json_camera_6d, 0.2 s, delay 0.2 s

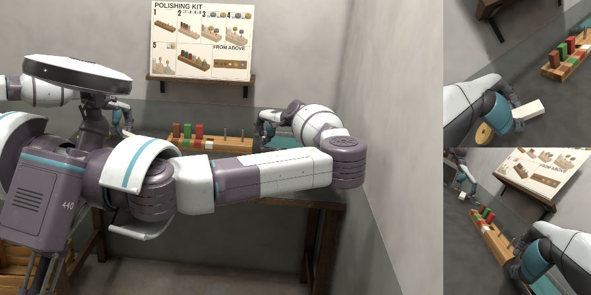R 163 -43 1686, -21 69 69, -43 -70 57, 25, tips 21 35 153, 30 80 155, 5 81 154. L -421 -70 1802, 7 92 39, -42 38 -82, 25, tips 21 -35 152, 30 -80 155, 6 -81 154. Base. Camera 1582, 3 -90 -43
{"right": {"position": [0.163, -0.043, 1.686], "rotation": [-0.880, 0.175, -0.441, -0.426, -0.701, 0.573], "gripper": 0.025, "thumb": [0.021, 0.035, 0.153], "index": [0.030, 0.080, 0.155], "middle": [0.005, 0.081, 0.154]}, "left": {"position": [-0.421, -0.070, 1.802], "rotation": [0.902, 0.105, -0.418, -0.425, 0.383, -0.820], "gripper": 0.025, "thumb": [0.021, -0.035, 0.152], "index": [0.030, -0.080, 0.155], "middle": [0.006, -0.081, 0.154]}, "base": [0.000, 0.000, 0.000]}

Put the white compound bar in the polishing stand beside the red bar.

{"right": {"position": [0.163, -0.043, 1.686], "rotation": [-0.880, 0.175, -0.441, -0.426, -0.701, 0.572], "gripper": 0.025, "thumb": [0.021, 0.036, 0.153], "index": [0.030, 0.080, 0.155], "middle": [0.006, 0.082, 0.154]}, "left": {"position": [-0.383, -0.079, 1.771], "rotation": [0.827, 0.324, -0.459, -0.556, 0.363, -0.747], "gripper": 0.010, "thumb": [0.023, -0.051, 0.148], "index": [0.030, -0.067, 0.151], "middle": [0.006, -0.076, 0.153]}, "base": [0.000, 0.000, 0.000]}
